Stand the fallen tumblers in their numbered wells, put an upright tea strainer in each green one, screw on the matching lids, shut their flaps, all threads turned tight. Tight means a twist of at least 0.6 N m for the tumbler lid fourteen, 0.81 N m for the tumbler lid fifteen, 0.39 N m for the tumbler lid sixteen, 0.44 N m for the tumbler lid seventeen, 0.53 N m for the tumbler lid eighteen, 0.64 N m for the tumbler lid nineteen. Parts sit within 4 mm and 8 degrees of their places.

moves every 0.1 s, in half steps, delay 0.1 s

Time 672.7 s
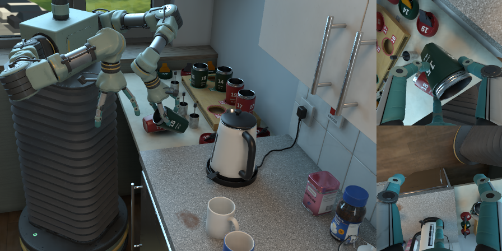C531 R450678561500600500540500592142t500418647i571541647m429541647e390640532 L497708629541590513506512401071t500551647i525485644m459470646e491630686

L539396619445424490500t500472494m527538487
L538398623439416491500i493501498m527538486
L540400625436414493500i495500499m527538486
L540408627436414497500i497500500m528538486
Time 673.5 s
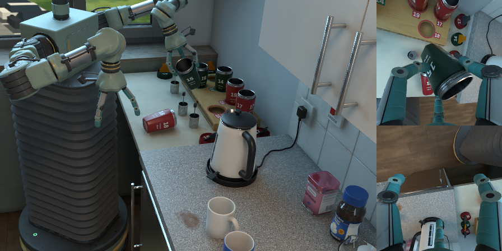C531 R450678561500600500540500592142t500418647i571541647m429541647e390640532 L512678674545588486583453471072t500552646i523484644m456472647e492632752

L548490657434416513500i501500500
L550496657436422515500
L550498657442432515500t499471493i502500500m529537485
L551498655456448513500
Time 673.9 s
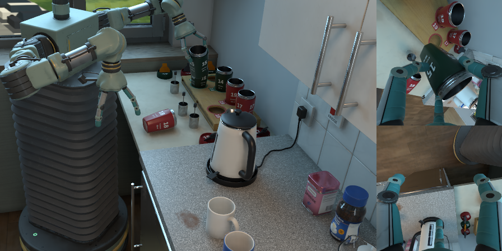C531 R451678561500600500539500592142t500418647i571541647m429541647e390640532 L522677701547584473587462532073t500552646i525484644m456473647e475647782

L549498655471464511500t499471494i502500501m529537486
L549496653483480506500
L549496653
L549498651
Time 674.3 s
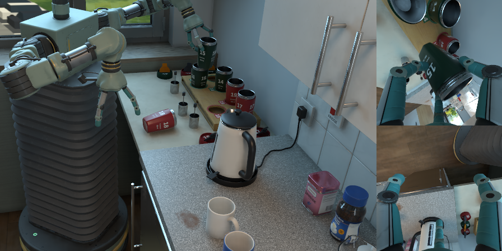C531 R451677561500600500540500592142t500418647i571541647m429541647e390640532 L531677729547583469582472551074t500552646i527483645m456473647e459653796

L547502648
L545518638
L540540625
L532572604
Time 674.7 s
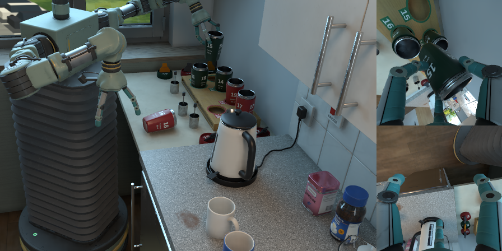C531 R451677561500600500539500592142t500418647i571541647m429541647e390640532 L540681755547583469582473550074t500552646i527483645m456473647e451655801

L526598586
L519610567
L514606552
L508582535
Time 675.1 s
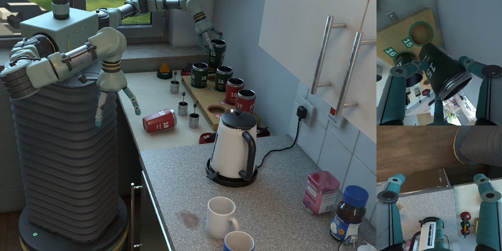C531 R451677561500600500539500592142t500418647i571541647m429541647e390640532 L544700768547583469582472550074t500552646i527483645m456473647e448656802

L505554523
L501524510
hold
hold
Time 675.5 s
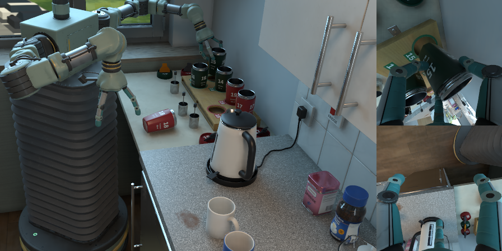C531 R451678561500600500539500592142t500418647i571541647m429541647e390640532 L546707772547583469582472551074t500552646i527483645m456473647e448657802

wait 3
L496494496
L495494493
hold
L496494498
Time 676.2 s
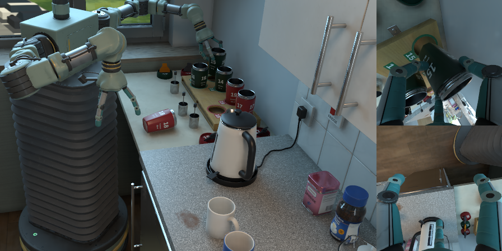C531 R451677561500600500540500592142t500418647i571541647m429541647e390640532 L545707771547583469582472551074t500552646i527483645m456473647e448657802

hold
hold
L496508504496512496500
L497522508495522493500
L496544514493526491500
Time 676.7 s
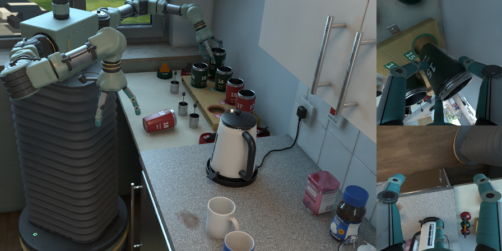C531 R451678561500600500540500592142t500418647i571541647m429541647e390640532 L545708771547582467583472548074t500552646i527483645m456473647e448657802

L497556512493522493500
L497554508
L498540502498506498500t499478497i501501500m527527491
L496524498t500492499i500501500m509509499
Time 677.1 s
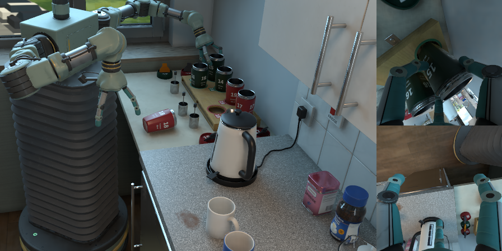C531 R451677561500600500539500592142t500418647i571541647m429541647e390640532 L545718773545579458587470539074t500552646i527483645m456473647e449658801

L496514498t500501500i501499500m499500500
Lt500502500i501498500m497500500
Lt500503500i503498500m496500500
Lt500504500i504498500m496499500
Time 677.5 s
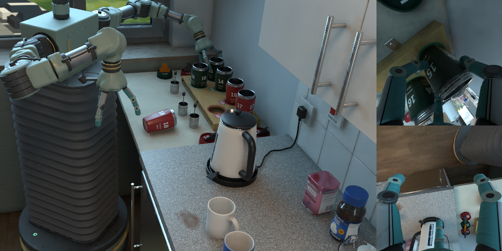C531 R451678561500600500540500592142t500418647i571541647m429541647e390640532 L545721773545579458587470538079t500555646i528483646m454470647e450658801

Lt500510500i517491501m490497500
Lt500507500i521489501m490497500
Lt500502501m495499500
Lt500497501i510495500m501501500
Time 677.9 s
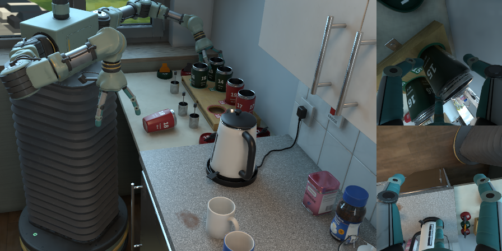C531 R451677561500600500540500592142t500418647i571541647m429541647e390640532 L545721773545579458587470538103t500563646i545474647m445468647e450658801

L496494500m504502500
L491486505t500498500m503502500
L483474512t500502500i503498500m499500500
L471454521
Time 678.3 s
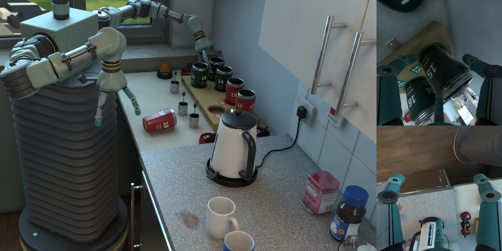C531 R451678561500600500539500592142t500418647i571541647m429541647e390640532 L545720773545579458587470538103t500559647i551471647m448470647e448658802

L463438524
L458430511500500500500
L455430489500498504500
L453434450499492512500
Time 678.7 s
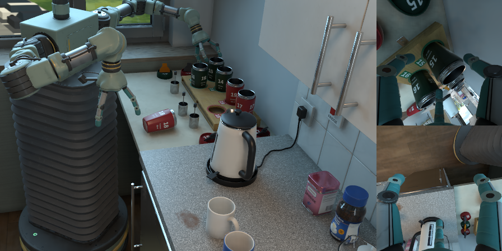C531 R450677561500600500540500592142t500418647i571541647m429541647e390640532 L539710777545579458587470538108t500562647i553469647m446469647e441656805

L453438416495488522500
L453444382494482532500
L451450364495476540500
L453456352495472542500
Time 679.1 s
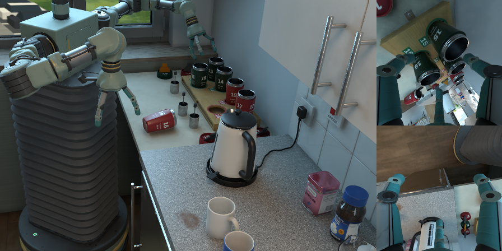C531 R450677561500600500540500592142t500418647i571541647m429541647e390640532 L530700761537584460587483546108t500562647i553469647m446469647e442654805

L451462351497470544500
L451472349497468544500
Re500500500 L451482347499468544500e608510440
L449490347501468544500e611506426
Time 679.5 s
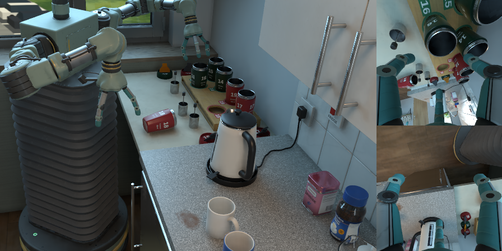C531 R451678561500600500539500592142t500418647i571541647m429541647e390640532 L521694734521591464578507562108t500562647i553469647m446469647e457656797

L449494347503468545500e613500414
L449496347505466543500
L449496345507466543500
L449496345509466541500
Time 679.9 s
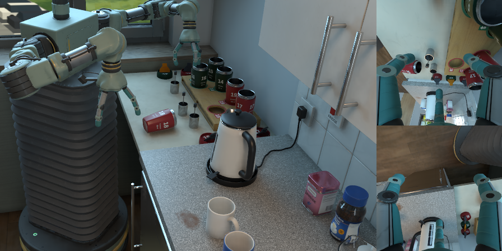C531 R451678561500600500540500592142t500418647i571541647m429541647e390640532 L512694707503595469559524577108t500562647i553469647m446469647e477656781

L449498345509466541500
L451500349512466540500
L452512356514466540500
L457534370516466540500
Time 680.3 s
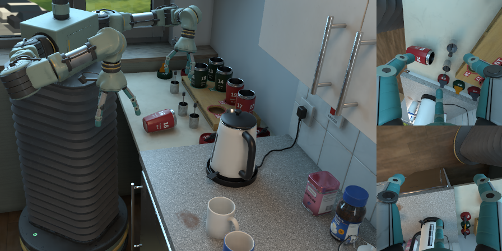C531 R451678561500600500540500592142t500418647i571541647m429541647e390640532 L503694679484595474535530589108t500562647i553469647m446469647e494658756

L462564389516466538500
L472592414514470534500
L479602437513476528500
L486586460510482521500
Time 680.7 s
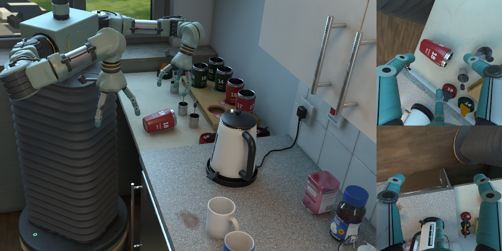C531 R450678561500600500540500592142t500418647i571541647m429541647e390640532 L497706660467592479510525596108t500562647i553469647m446469647e499668738

L491556477507488513500
L495526491
hold
L498498502500500500500
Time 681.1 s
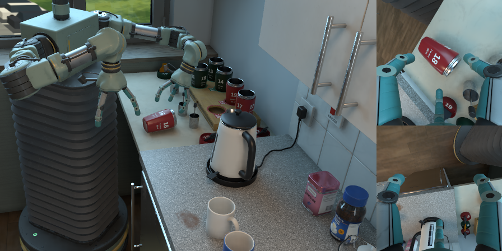C531 R450678561500600500540500592142t500418647i571541647m429541647e390640532 L495716655461590480501522598108t500562647i553469647m446469647e499673734

hold
hold
L494510499
L488524497
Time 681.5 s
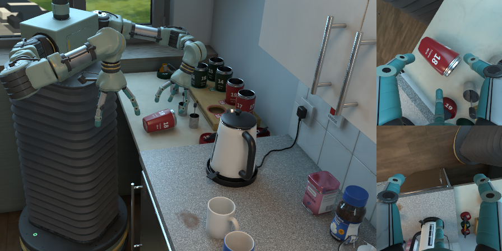C531 R450678561500600500540500592142t500418647i571541647m429541647e390640532 L495716655461590480501522598108t500562647i553469647m446469647e499673734

L479546494
L473556491
L473554491
L479542492t500495500i497502500m503501500
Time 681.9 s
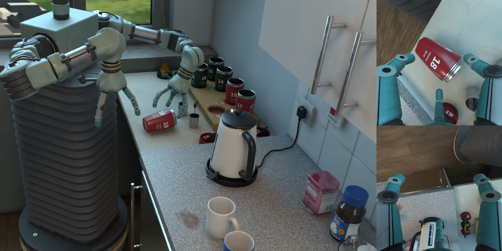C531 R450678561500600500540500592142t500418647i571541647m429541647e390640532 L492725654461590481501522598108t500562647i553469647m446469647e498680733

L485532494t500494500i496502500m504502500
L487524494
L490516499i496502500m504502500
L494508499i496502500m504502500
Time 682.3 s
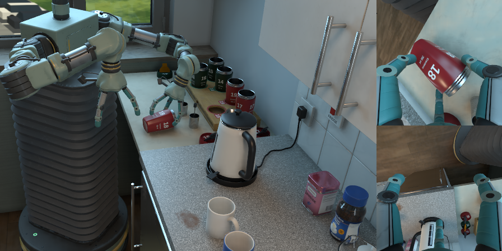C531 R450678561500600500540500592142t500418647i571541647m429541647e390640532 L489731652461590481501522598099t500557647i550471647m449471647e497683732

L496504502i496502500m504502500
Lt500498500i496502500m504502500
Lt500497500i496503500m499500500
Lt500501500i496503500m499500500
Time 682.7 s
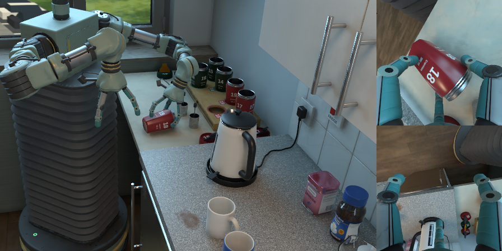C531 R450678561500600500539500592142t500418647i571541647m429541647e390640532 L488732652461590480501522598093t500556647i546473647m452471647e497684732

Lt500495500i493504500m508505500
Lt500483498i479513496m525515496
L500498502t500484498i480512496m521513497
L500500504t500482497i478513495m521513496
L501502506t500481498i478512496m521515496
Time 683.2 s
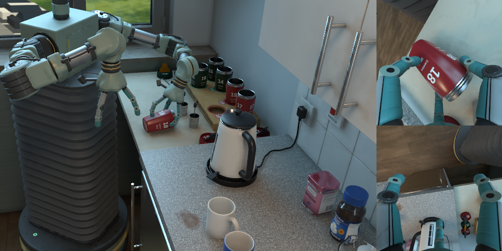C531 R450678561500600500540500592142t500418647i571541647m429541647e390640532 L489731652461590480501522598087t500553647i542476646m456472647e496684733

Li478512496m522517495
Lt500481498i477513496m523519495
Lt500480497i476514495m524521494
Lt500479497m525521493
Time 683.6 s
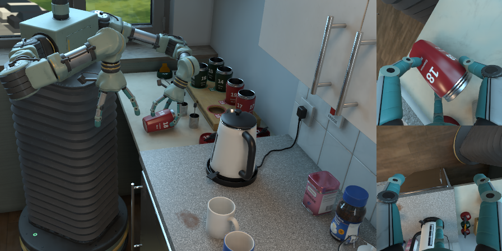C531 R450678561500600500540500592142t500418647i571541647m429541647e390640532 L489731652460589480501523597085t500552646i541476646m456471647e496684733

Lt500478497i475515494m526522493
L500502502t500477496i474515493m527523492
L500492502t500476496i473516493m528524492
L500478502t500475496i472516493m529525491
L500452504t500474495i473515492m530526490
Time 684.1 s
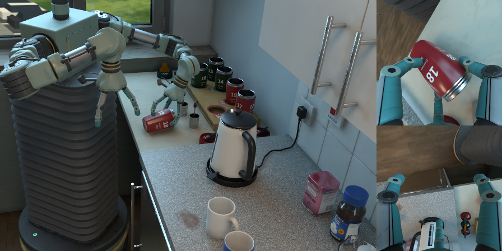C531 R450678561500600500540500592142t500418647i571541647m429541647e390640532 L489730652459589480501522597081t500552646i536479646m456471647e497683733

L504428504t500473495m531528489
L509408509501502494500t500471494i482510494m532529488
L520396514499504490500t500469494i493504499m533532487
L533384524498510482500t500468493m533533486
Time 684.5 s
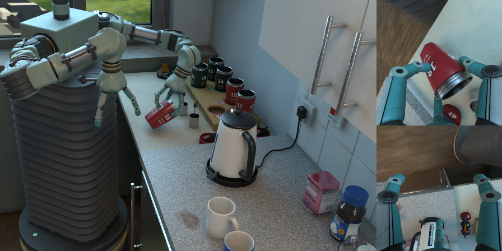C531 R451678561500600500539500592142t500418647i571541647m429541647e390640532 L491716654462591480502522598071t500552646i523486643m457471647e499674733

L548378534495516469500i494503498m533535484
L561376543495524455500i492504497m533537484
L573386551496528445500t500469493i493504498m531537485
L586408558499532439500i494503498m530537485
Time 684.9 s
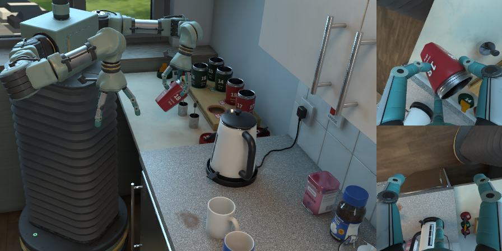C531 R450678561500600500540500592142t500418647i571541647m429541647e390640532 L502695660483597481520522595070t500552646i523486643m457472647e499656738

L599440566503532438500i495502499m530538485
L611476571507532438500
L614508574509532437500i497501499m530538484
L609542571513534437500i498500500m529539484
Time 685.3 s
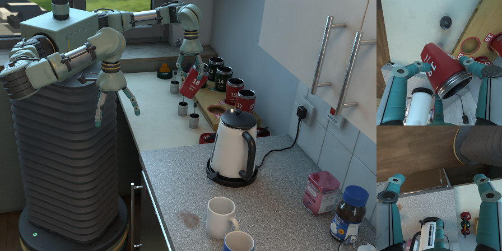C531 R450678561500600500540500592142t500418647i571541647m429541647e390640532 L522689672517597484545506589071t500552646i523486643m457472647e496647749

L597566566515532439500
L582582556516528446500t499469493i499500500
L567580546513522453500
L547562532510516465500t499469493i500500501
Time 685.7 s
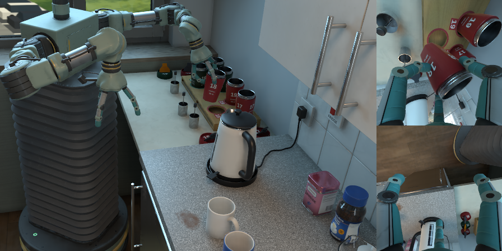C531 R451678561500600500540500592142t500418647i571541647m429541647e390640532 L539702683547587487558480579071t500552646i523486643m456473647e492654758

L528540519507510477500
L511518507t499469493i501500501m530537484
hold
L498498502500500498500
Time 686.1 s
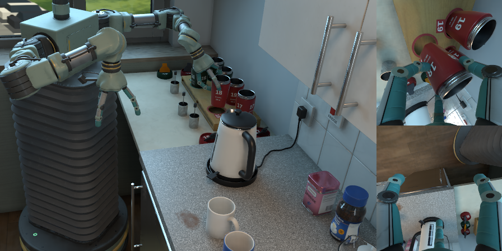C531 R451678561500600500540500592142t500418647i571541647m429541647e390640532 L544707685555583487559472575072t500552646i524486644m456473647e491658761

Lt499469493i502500501
hold
L496500502
L492512503498498498500
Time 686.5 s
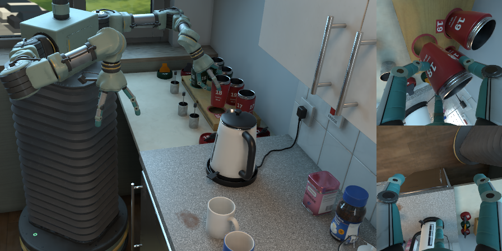C531 R451678561500600500540500592142t500418647i571541647m429541647e390640532 L544707686555582488559472575073t500552646i525485645m456473646e491658761

L489526505
L489544505498498498500
L492552503
L494548501e500522498
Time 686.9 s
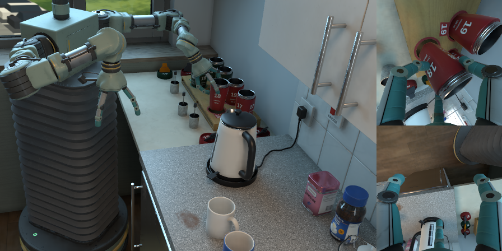C531 R450678561500600500540500592142t500418647i571541647m429541647e390640532 L542714686556582487558472576073t500552646i526485645m456473646e491662762

L498536500t499479497i499500500m523525493
L498520500t500495500i499500500m505506500
L498512500t500501500i501499500m499500500
Lt500503500i502499500m497500500
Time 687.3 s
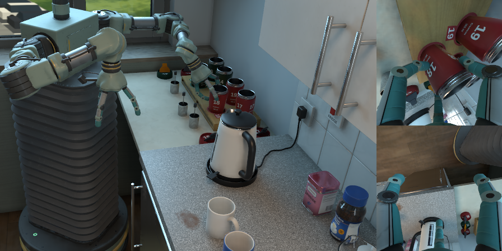C531 R451678561500600500540500592142t500418647i571541647m429541647e390640532 L542720686556582487558472576075t500553646i526485645m456471647e491664761

Lt500503500i504498500m497500500
Lt500505500i507496500m496499500
Lt500510500i519489501m490496500
Li521488501m493498500
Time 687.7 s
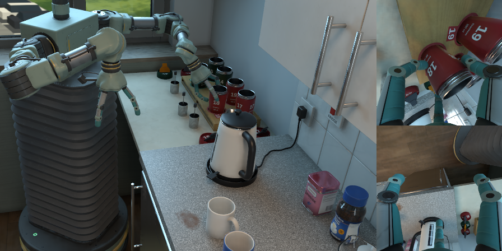C531 R450678561500600500540500592142t500418647i571541647m429541647e390640532 L542720686556582487558472576089t500560647i534480646m450469647e491665761

Lt500502500m497500500
Lt500496500i509495500m502502500
L496496500t500495500
Lt500496500
